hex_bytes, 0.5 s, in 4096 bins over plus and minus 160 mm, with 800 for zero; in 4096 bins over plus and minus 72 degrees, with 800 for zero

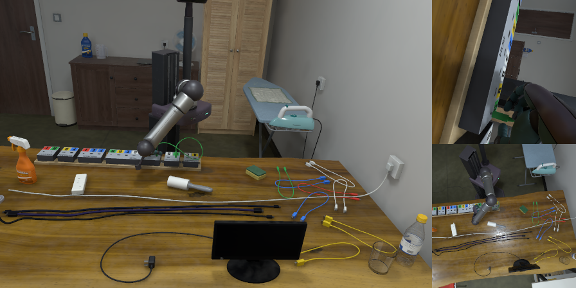R -250 821 1559, 56 54 63, -73 -3 68, 12, tips 16 27 106, 18 65 108, 7 44 67, -10 41 59, -22 39 53. Base. Camera 1647, 3 43 90, 100 -7 0

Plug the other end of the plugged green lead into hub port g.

7878117CB81A9597D7E7B8018248007FD7F17F97FA7FC8428027FD81D7FC80F82A800800800
